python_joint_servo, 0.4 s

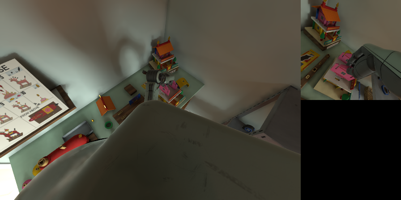R joints 74 16 108 -24 -89 31, 169 -576 220, -2 -8 -100, -38 -92 8, 0, tips 19 47 148, 30 65 150, 8 65 149, -14 52 68. Torso joints 675. Base. Head -66 61. Camera 56 -60 909, 20 -44 -87, -91 -41 0
arm.servo_j([1.295, 0.282, 1.878, -0.420, -1.552, 0.546])
arm.gripper.move(0.000)
arm.move_thumb(0.019, 0.047, 0.148)
arm.move_index(0.030, 0.065, 0.150)
arm.move_middle(0.008, 0.065, 0.149)
arm.move_ring(-0.014, 0.052, 0.068)
torso.move(0.675)
base.move(0.000, 0.000, 0.000)
head.move(-1.152, 1.063)

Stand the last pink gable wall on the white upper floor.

arm.servo_j([1.296, 0.276, 1.859, -0.424, -1.532, 0.562])
arm.move_thumb(0.021, 0.060, 0.143)
arm.move_index(0.029, 0.057, 0.147)
arm.move_middle(0.007, 0.059, 0.146)
